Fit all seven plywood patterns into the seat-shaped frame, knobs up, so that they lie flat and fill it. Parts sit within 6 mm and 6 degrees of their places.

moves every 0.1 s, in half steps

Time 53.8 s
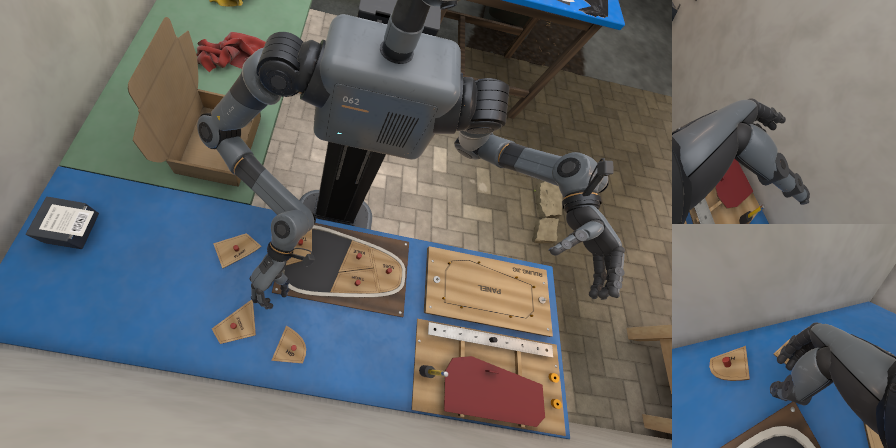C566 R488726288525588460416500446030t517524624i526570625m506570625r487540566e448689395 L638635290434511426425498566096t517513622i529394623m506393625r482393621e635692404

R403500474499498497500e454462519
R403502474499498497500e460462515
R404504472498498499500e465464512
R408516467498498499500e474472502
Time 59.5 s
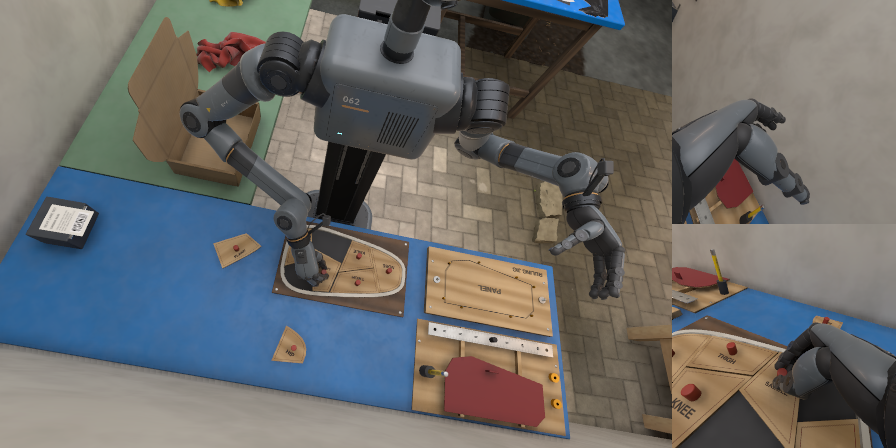C566 R524740310549587498494502400009t516533624i524558626m506559624r487541561e439681398 L638635290434511426425498566096t517513622i529394623m506393625r482393621e635692404

R501506498
R501502498
R501502498
hold
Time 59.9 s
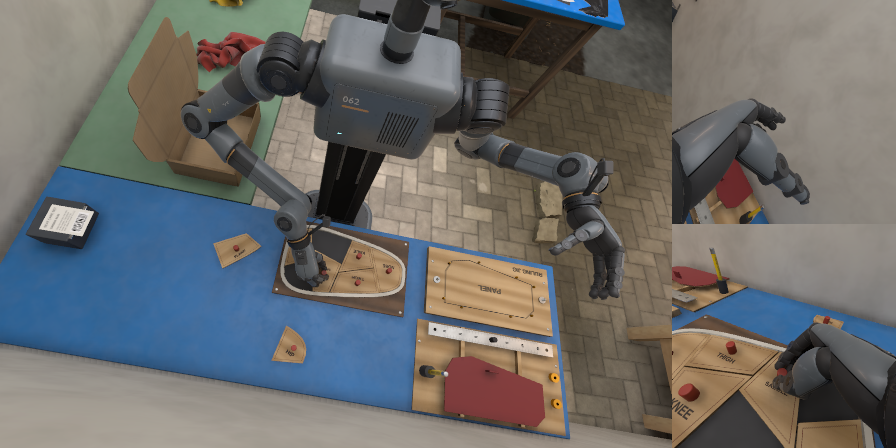C566 R524741310549587498494502400009t516533624i524558626m506559624r487541561e440682398 L638635290434511426425498566096t517513622i529394623m506393625r482393621e635692404

R500502500
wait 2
Rt502506499i500496499m500499500r500500499
R500498500t501502500i500499500
Rt500499500i500501500m500501500r500500501
Rt500499500i500501500m500501500r500500501
R500498500t500498500i500502500m500502500
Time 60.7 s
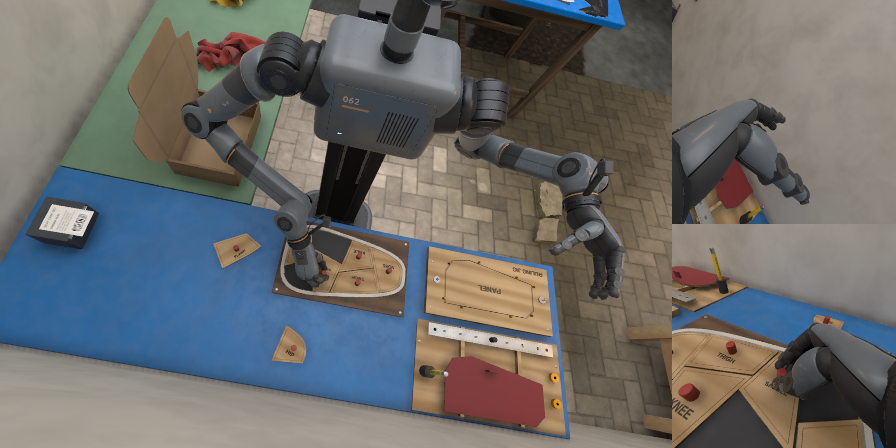C566 R524741310549587498494502400012t516531624i525559626m506560625r487541562e440682398 L638635290434511426425498566096t517513622i529394623m506393625r482393621e635692404

R500494500t500498500i500502500m500503500
R500474500t500495499i501506499m500506499
R496452501t500492499i501511499m500510500r500499503
R472440510500508500500t500494499m500507500r500499504
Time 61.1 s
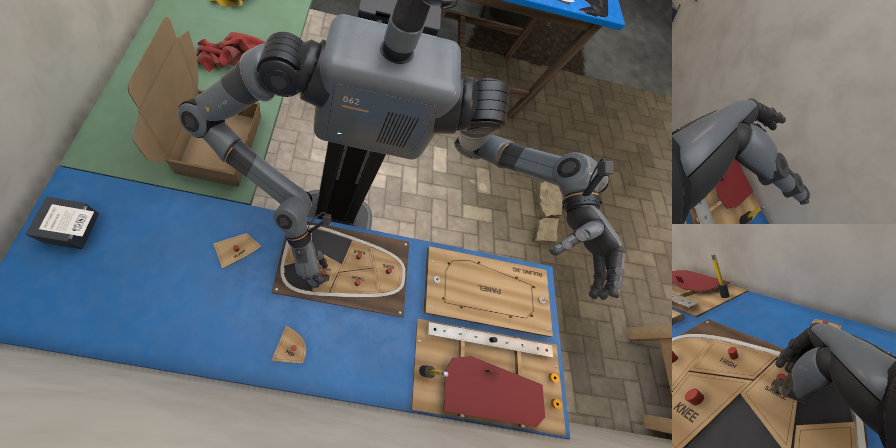C566 R524735310549587498494501400022t516527624i525565625m506566624r487541562e438680397 L638635290434511426425498566096t517513622i529394623m506393625r482393621e635692404

R444442520500518500500i501506500e465452539
R422460528500526500500t501500500i500501500r500500502
R410482533500530500500
R405496536501532503500r500500501
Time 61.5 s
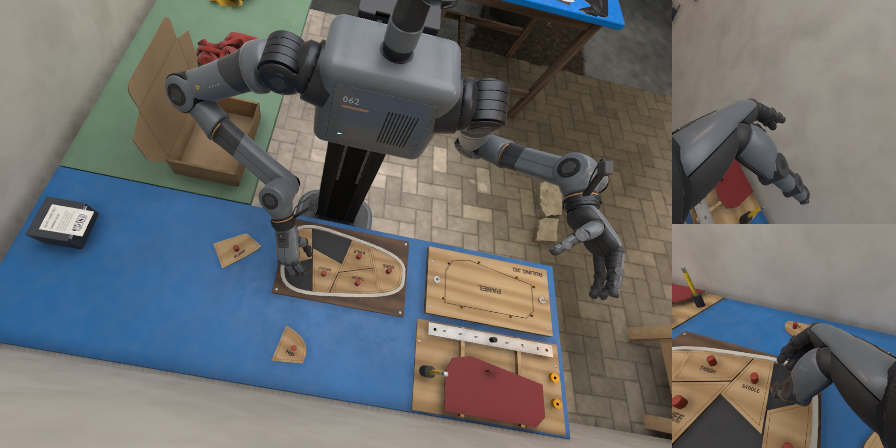C566 R508726315548587489476502403030t517524623i526570625m506570624r487540566e432669411 L638635290434511426425498566096t517513622i529394623m506393625r482393621e635692404

R403500535501532503500e491446577
R404502533499532502500e497444572
R404502533499532502500
R403502535501532503500
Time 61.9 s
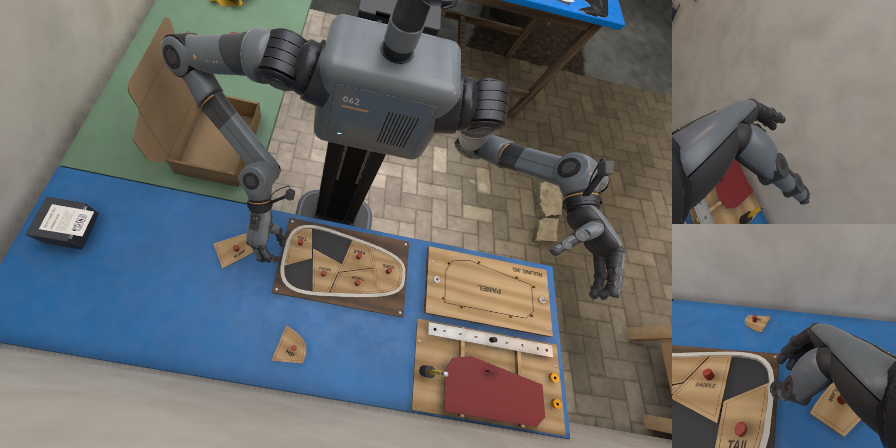C566 R490726322544588480456501410030t517524624i526570625m506570624r487540567e431657427 L638635290434511426425498566096t517513622i529394623m506393625r482393621e635692404

R404504533501532503500
R404504533499534502500e523466561
R404506533499534502500e527472561
R405516529501534503500e532492552
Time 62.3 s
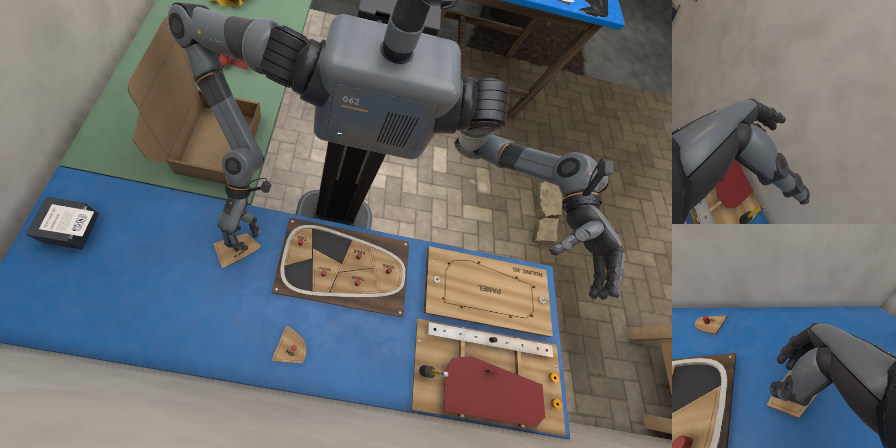C566 R469726330537588470435501424030t517524624i526570625m506570624r487540567e436648440 L638635290434511426425498566096t517513622i529394623m506393625r482393621e635692404

R414530522501532503500e531512537
R448540507500522500500
R483542495500510500500
R499528491
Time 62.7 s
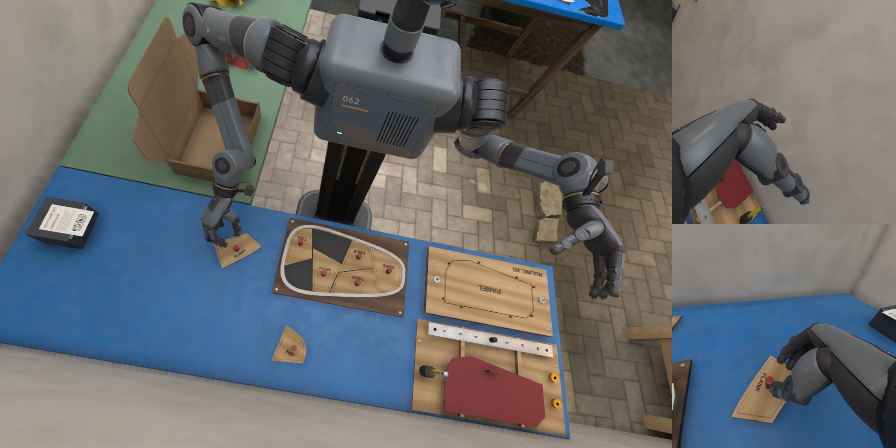C566 R454734333530588464422501438030t517524624i526570625m506570624r487540567e441654444 L638635290434511426425499566096t517513622i529394623m506393625r482393621e635691404

hold
hold
R502498501500502500500
hold
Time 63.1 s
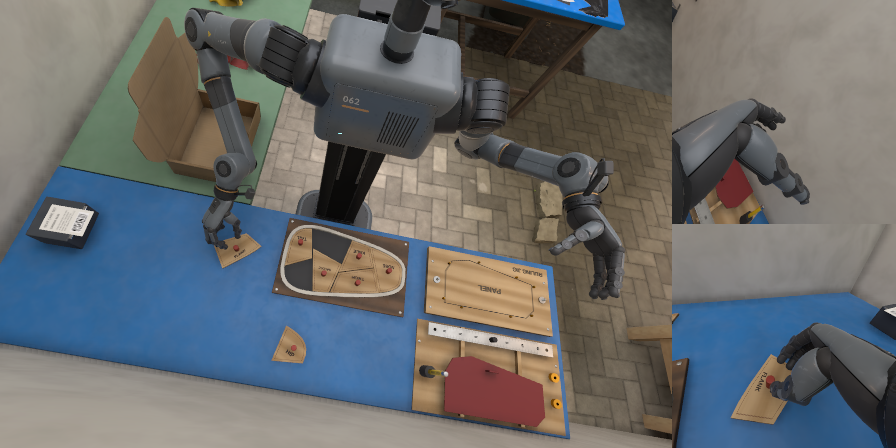C566 R454735332530588464421501438030t517524624i526570625m506570624r487540567e441655444 L638635290434511426425498566096t517513622i529394623m506393625r482393621e635691404

R500500500
R500502500t500502500i500496499m500497500
R504516495t500505500i499493499m500495500
R509530490499500502500
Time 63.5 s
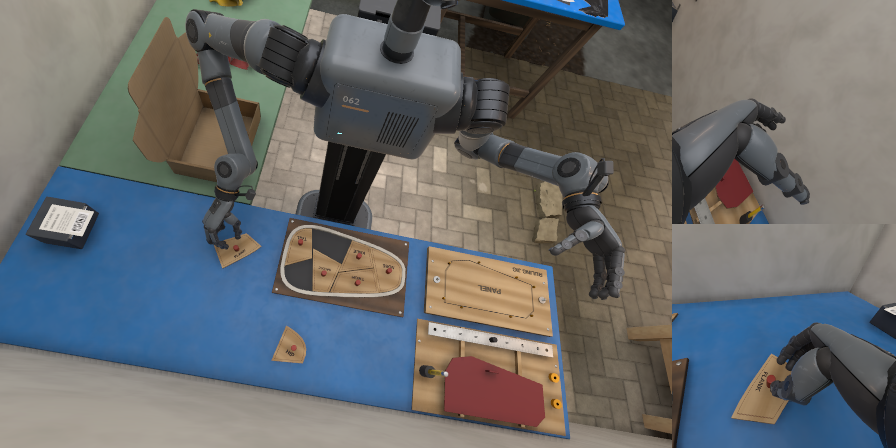C566 R454737332529588464421501438025t517526624i525566624m506567624r487540567e442657444 L638635290434511426425498566096t517513622i529394623m506393625r482393621e635691404

R512536487t500504500i500496500m500495500
R512532487t500504500i500497500m500495500e505530485
R507522492t500504500i500497500m500495500e500516487
R501510496t500504500i500496500m500495500e500508494
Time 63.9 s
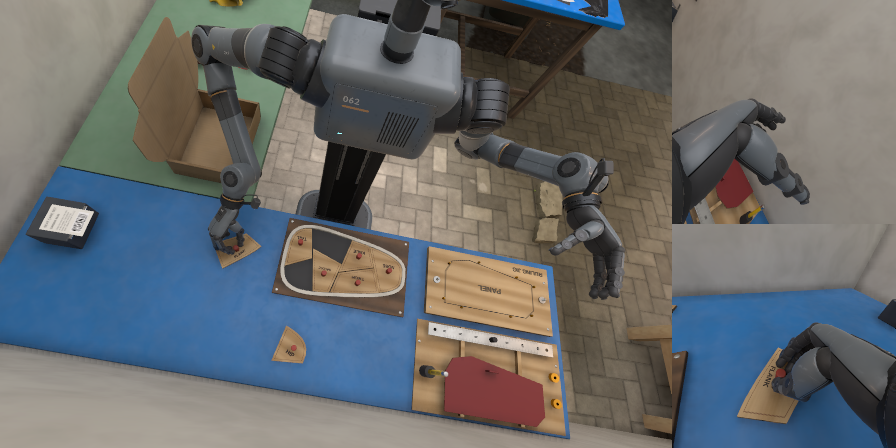C566 R456743329529589463421500439015t517530624i525562624m506562625r487540567e444664441 L638635290434511426425498566096t517513622i529394623m506393625r482393621e635691404

Rt500504500i500496500m500495500e501504498
R500500500t500499500i500496500m500495500
Rt500502500i500499500m500499500
Rt500506498i500499499m500499498r500500498
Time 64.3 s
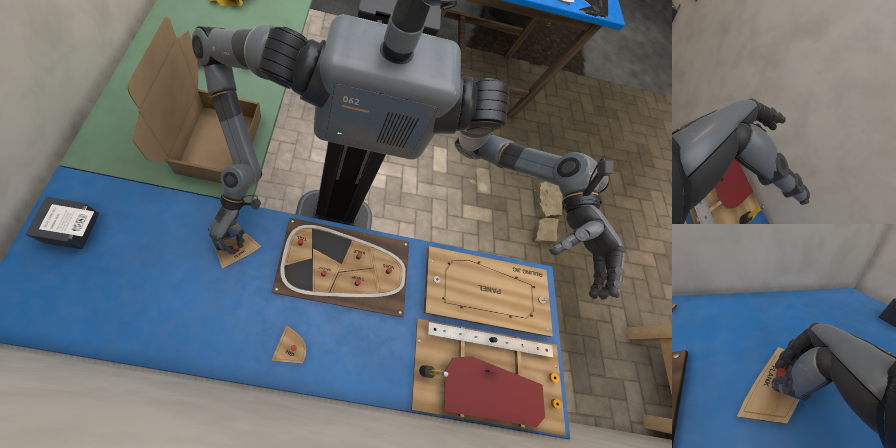C566 R457744329529589464421500439011t517531624i525559625m506558625r487540566e444664441 L638635290434511426425498566096t517513622i529394623m506393625r482393621e636692404

Rm500500499r500500497
Rt500507498i500498499m500498499
Ri500497499m500497499r500500497
Rt500504499
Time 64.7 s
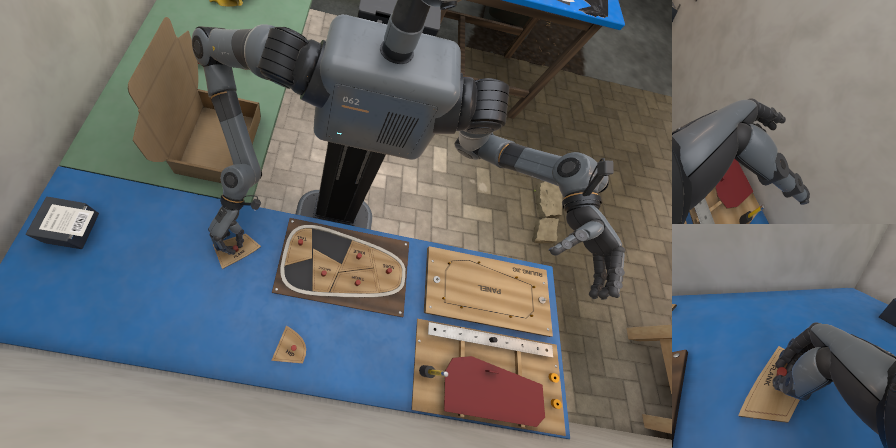C566 R457744329529589464421500438010t517533623i525560624m506559624r487540563e444664441 L638635290434511426425498566096t517513622i529394623m506393625r482393621e636692404

R500496500r500501498
R500474500
R502448501500498500500
R510428503500490500500
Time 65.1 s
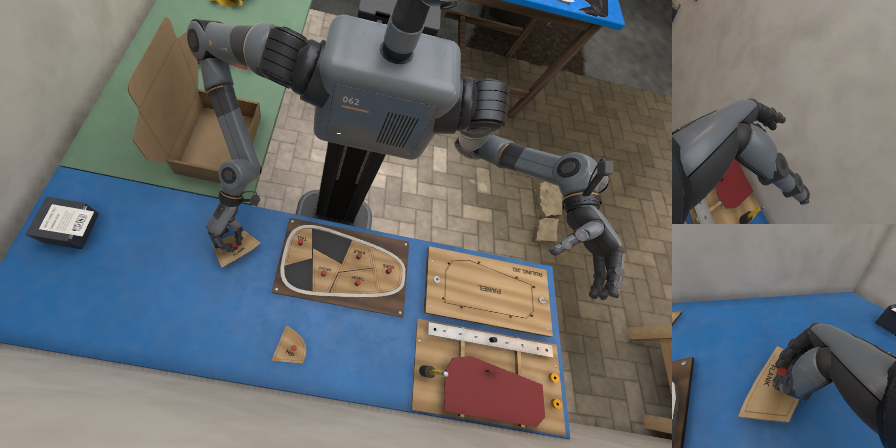C566 R457736329529589464422500437010t517533623i525560624m506558624r487541561e442660442 L638635290434511426425498566096t517513622i529394623m506393625r482393621e636692404

R518424501502482501500e462426495
R531446501502474501500e464434482
R537474503500468500500e472450481
R537492503500464500500t501505499e477464478
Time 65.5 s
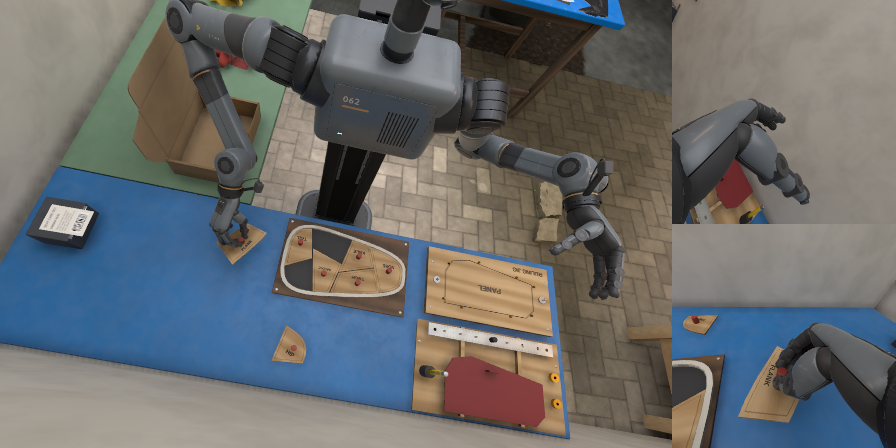C566 R464726330536589472437500422010t517533623i525560624m506558624r487541561e434647439 L638635290434511426425498566096t517513622i529394623m506393625r482393621e635692404

R537498503500464500500r500500499
R537498501499464502500
R539498502501464503500
R539498502502464501500
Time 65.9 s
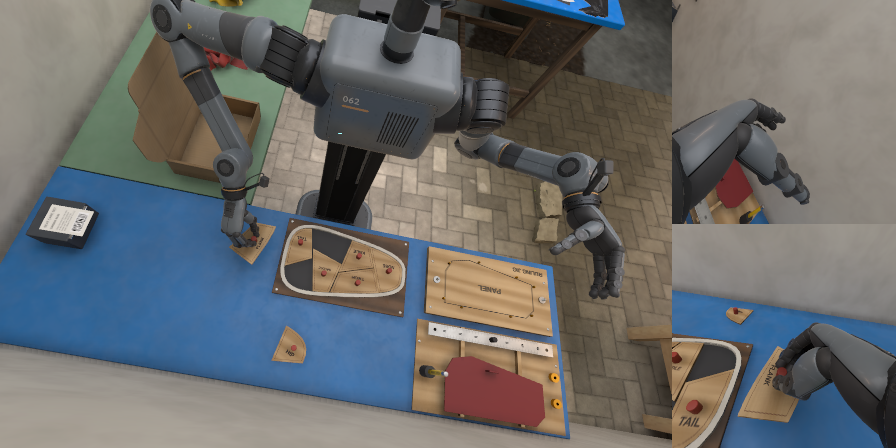C566 R473726330541590483461500408010t517533623i525560624m506558624r487541561e429641433 L638635290434511426425498566096t517513622i529394623m506393625r482393621e635692404

R539498502500464500500
R539498504500464500500
R539498504500464500500
R539498502499464502500
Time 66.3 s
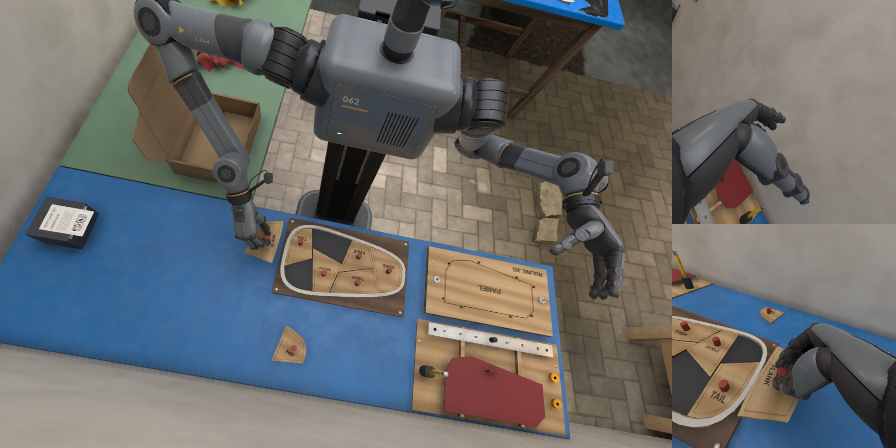C566 R482725331543590495488500401010t517533623i525560624m506558624r487541560e425636424 L638635290434511426425498566096t517513622i529394623m506393625r482393621e636692404

R539498502499464502500
R539498502502466501500
R539498502502466501500
R539498502500464500500
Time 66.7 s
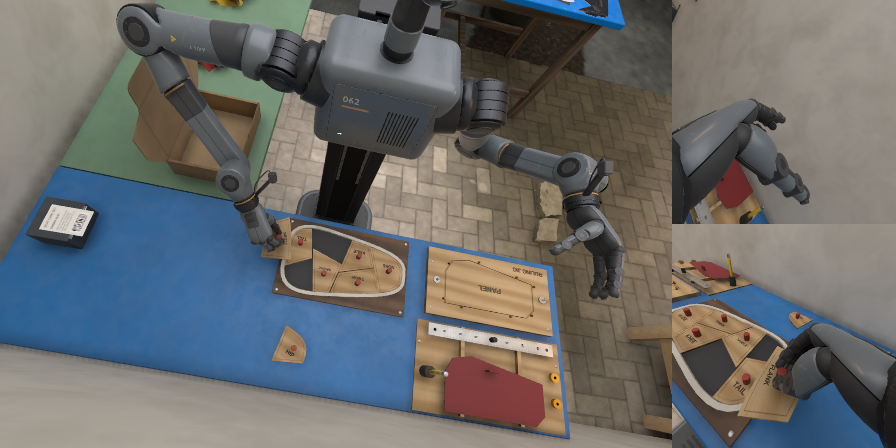C566 R491725332542590507515501401010t517533623i525560624m506558624r487541560e421632412 L638635290434511425425498566096t517513622i529394623m506393625r482393621e636692404

R539496502499464502500
R537496503499466502500
R535496502500468500500
R537498501500468500500
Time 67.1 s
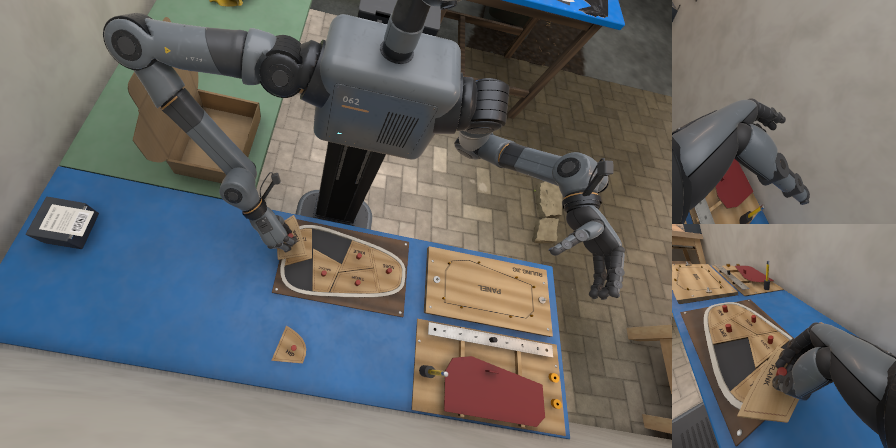C566 R499725333539591517540501408010t517533623i525560624m506558624r487541560e420629399 L638635290434511425425498566096t517513622i529394623m506393625r482393621e636692404

R539498502497466501500e502492440
R539498504497464501500e504490439
R541498504499464502500
R542498505499464502500
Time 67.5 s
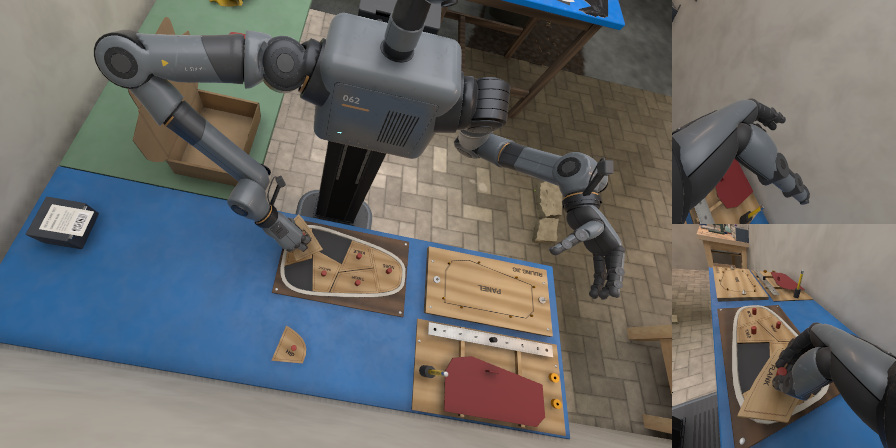C566 R508725333532591526563500422010t517533623i525560624m506558624r487541560e420627384 L638635290434511425425498566096t517513622i529394623m506393625r482393621e635691405

R541498504499464502500
R541498502499464502500e529470406
R541498502499464502500e537470407
R541498502499464502500e546464405
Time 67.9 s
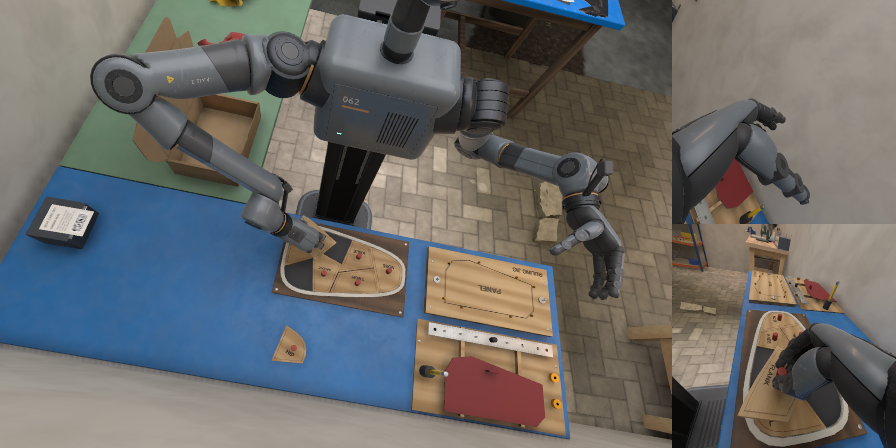C566 R516724334523591533582500443010t517533623i525560624m506558624r487541560e426621364 L638635289434511425425498566096t517513622i529394623m506393625r482393621e636692404

R539498502497464503500e549472415
R539500504497464501500e538496438
R540502506500464500500e526524458
R540518506500466500500
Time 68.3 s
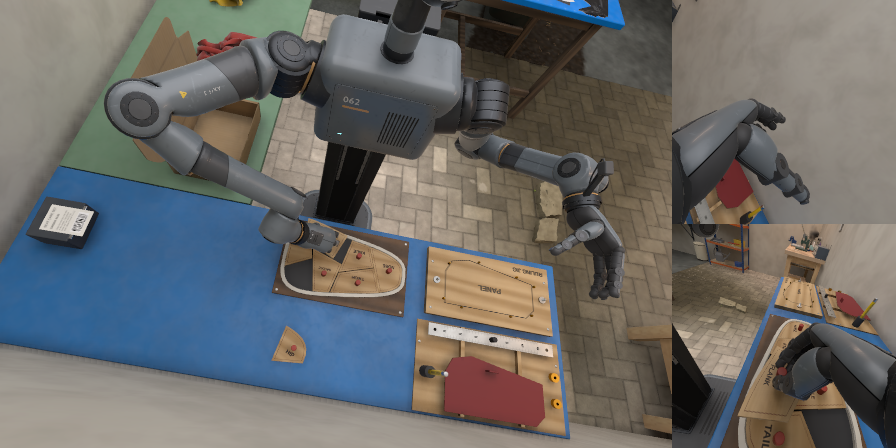C566 R525725335513592537594500467010t517533623i525560624m506558624r487541560e434620349 L638635290434511425425498566096t517513622i529394623m506393625r482393621e636692404

R537542503497468501500
R525552501500478500500
R511552499500492500500
R502536501
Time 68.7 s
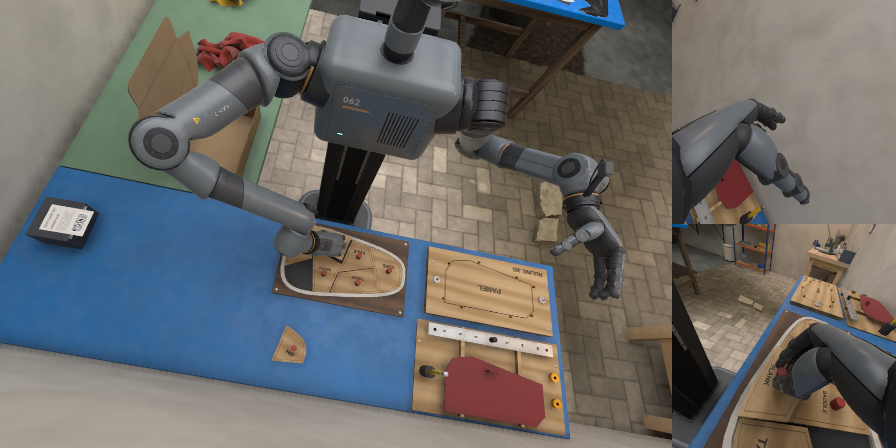C566 R529736335507592538598501480010t517533623i525560624m506558624r487541560e440631342 L638635289434511426425498566096t517513622i529394623m506393625r482393621e636692404

hold
hold
hold
R503502497499502496500
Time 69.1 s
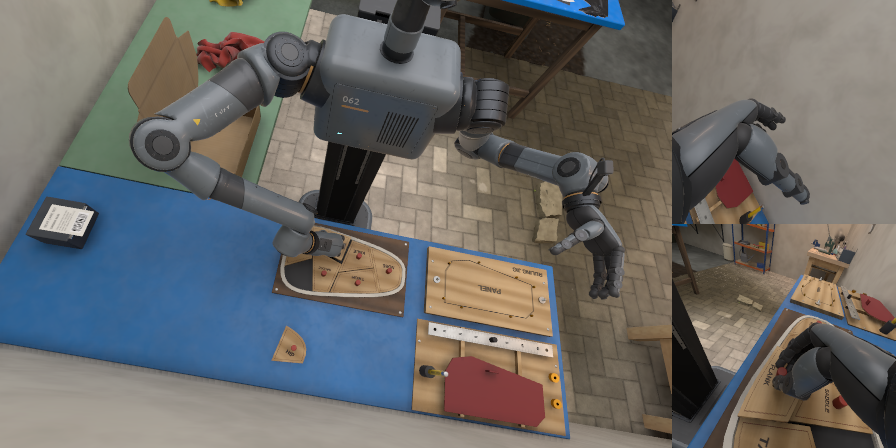C566 R529737335508592538598500479010t517533623i525560624m506558624r487541560e440632342 L638635290434511426425498566096t517513622i529394623m506393625r482393621e636692404

R506506494498504493500
R503506497499504496500
R500506500501502498500
R500510500
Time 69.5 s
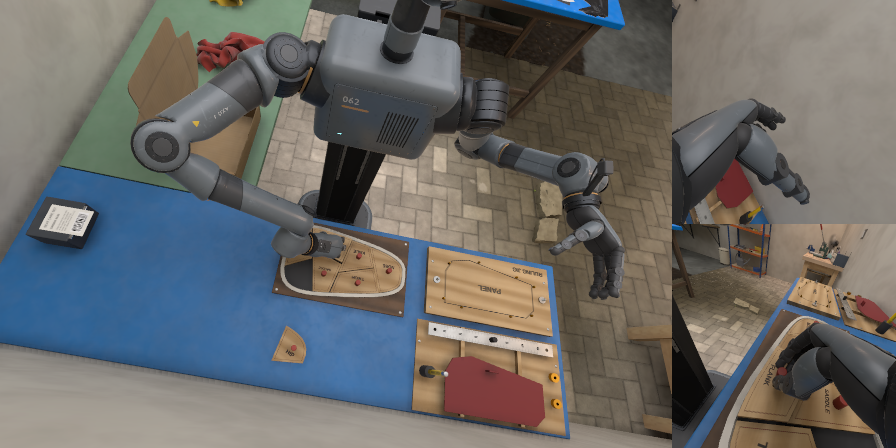C566 R530738335512592537597497477010t517533623i525560624m506558624r487541560e439635343 L638635290434511426425498566096t517513622i529394623m506393625r482393621e636692404

R500514500
R501514498
R500510500
hold
